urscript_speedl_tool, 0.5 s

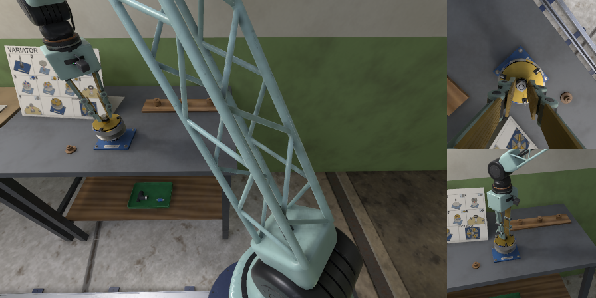R -454 466 613, 0 100 0, -75 0 -66, 26. Base. Camera 607, 0 74 68, 100 0 0

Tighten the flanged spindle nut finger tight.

speedl(in_tool([0.000, 0.000, 0.000, 0.00, 0.00, -1.52]), a=5)
rq_move(217)
set_base([0.000, 0.000, 0.000])
